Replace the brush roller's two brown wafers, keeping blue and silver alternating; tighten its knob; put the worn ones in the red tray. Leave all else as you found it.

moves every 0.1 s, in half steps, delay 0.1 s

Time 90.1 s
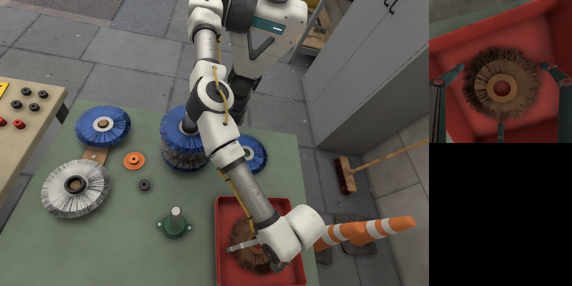C557 R569689274500600500431500573175t500399697i591553694m410553694e513599341

R497398510t500485489i513507490m487507490
R485404523
R468416540i505503496m494503496
R449426565t500499499i500499500m500499500e400438505
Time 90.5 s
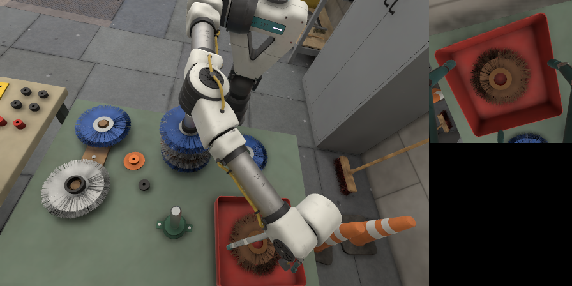C557 R568674276500600500431500572175t500384687i603560684m397560684e508590340

R434430585i497498502m503498502e379438514
R421430602i497498502m503498502
R412430612
R410428616
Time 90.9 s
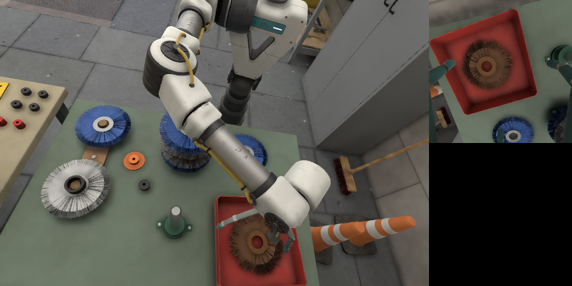C557 R557663289500600499431501572175t500384687i601558686m399558686e488579342

R408428618
R410428618
R410428618
R408432618
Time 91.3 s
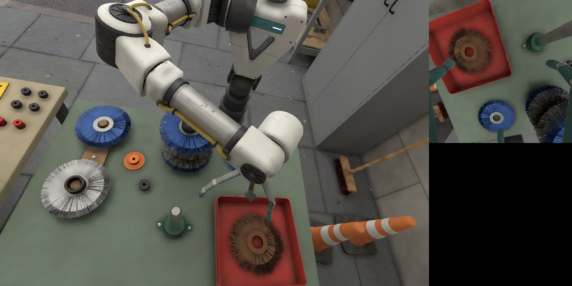C557 R541651308500600499431501572175t500384687i600558686m400558686e466570351

R408438619
R406452623e389474591
R402466625
R402480625
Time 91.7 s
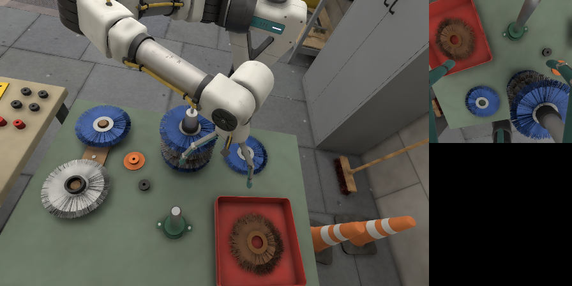C557 R525641328500600499431501572175t500384687i600558686m400558686e447564364

R406490621
R419498606
R433508589
R453526566
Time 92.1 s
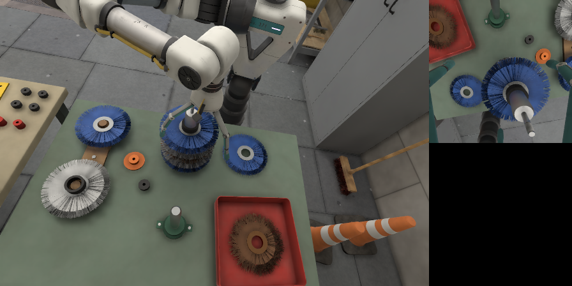C557 R510640347501600499431501572175t500384687i600558686m400558686e430564382

R466544548e463528550
R481556529e479526529
R491554514
R500538506
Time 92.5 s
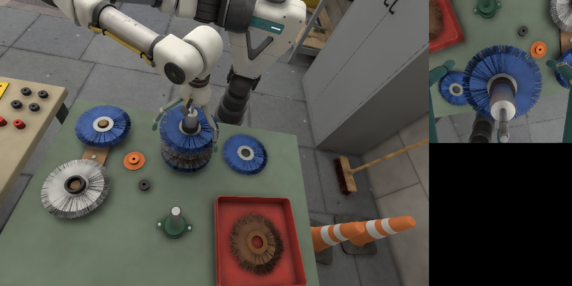C557 R504647355500600500431500572175t500384687i600558686m400558686e424568391

hold
hold
hold
hold
hold
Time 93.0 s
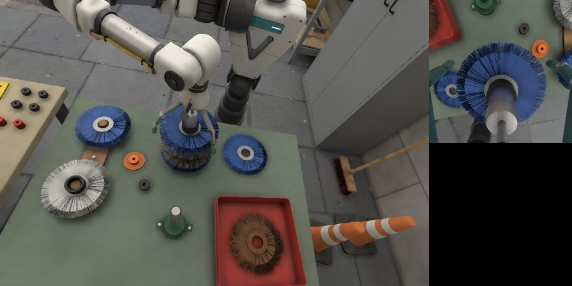C557 R503651355500600500431500572175t500384687i600558686m400558686e423570391

hold
R504498500
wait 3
Rt500503502i498499502m502499502
Rt500505504i496498504m504498504
Rt500505504
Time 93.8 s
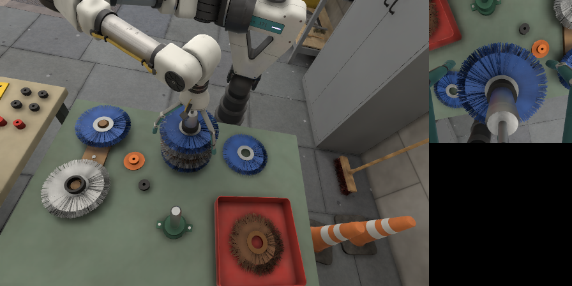C557 R504651355500600500431500572175t500386688i599557687m401557687e423570391

Rt500505504i496497504m504497504
Rt500506504i495497504m505497504
Rt500506504i495497504m505497504
Rt500505504i495497504m505497504
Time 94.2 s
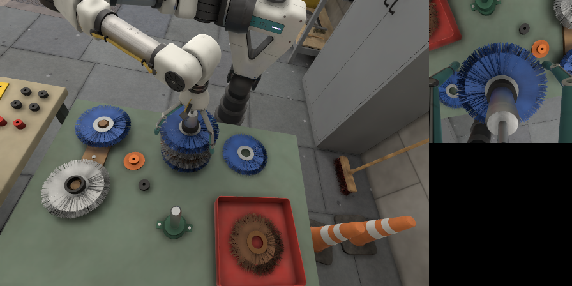C557 R504651355500600500431500572175t500393693i594554692m406554692e423570391

Rt500505503i496498503m505497503
Rt500506503i495497503m505497503
Ri494497502m505497502
Rt500513504i483491506m516491506
Rt500522506i473484509m527485508
Rt500525507i469482510m531483509
hold
Rm529482509
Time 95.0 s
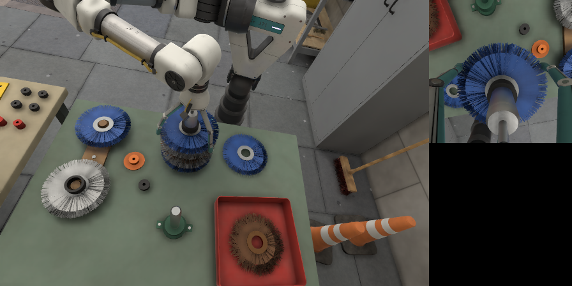C557 R504651355500600500431500572175t500400697i590552695m412551696e423570391

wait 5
R502496502
R502490502
R502480502
R504468500
R504448500
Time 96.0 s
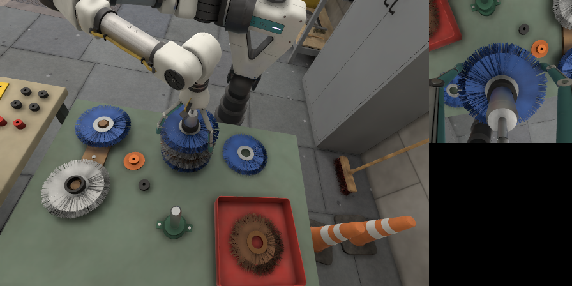C557 R503649355500600500431500572175t500400697i590552695m412551696e423570391

R504430500
R502416502
R504408502e501462516
R502406502t500522506i470482509m530484509
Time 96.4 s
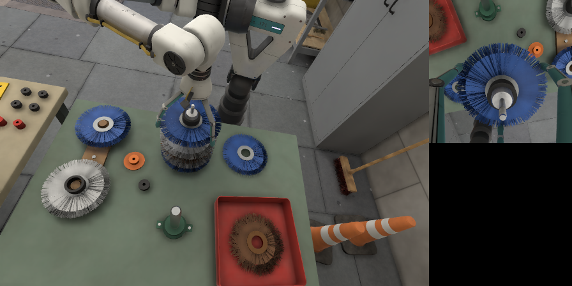C557 R504638355500600500431500573175t500400697i590552695m412551696e424566392

R504404502
R502406500
R496412500
R482426491
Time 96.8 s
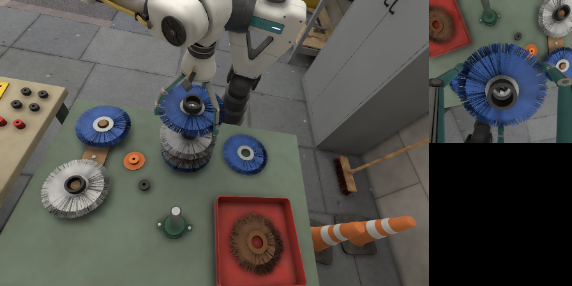C557 R503623355500600500431500572175t500400697i590552695m412552696e425560394

R463442482
R439464469e482504537
R420480460
R396498449
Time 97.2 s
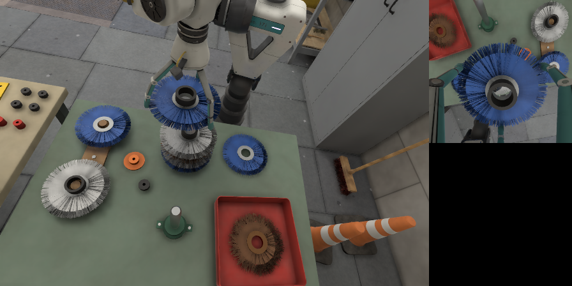C557 R496615351500600500431500572175t500400697i590552695m412552696e424558397

R379512440
R373534436
R373556436
R381578440
